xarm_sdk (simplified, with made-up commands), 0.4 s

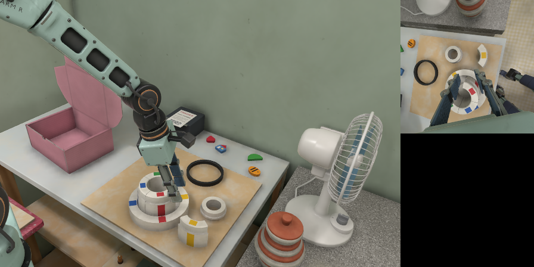R 456 -6 139, 26 -12 -96, -70 -71 -10, 43. Camera 98 -525 711, 53 65 -54, 79 -61 5
arm.set_servo_cartesian([456.0, -6.4, 139.3, -173.8, -15.3, -46.3])
arm.set_gripper_position(265)

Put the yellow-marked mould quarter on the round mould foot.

arm.set_servo_cartesian([447.6, -68.6, 125.0, -179.5, -18.5, -57.1])
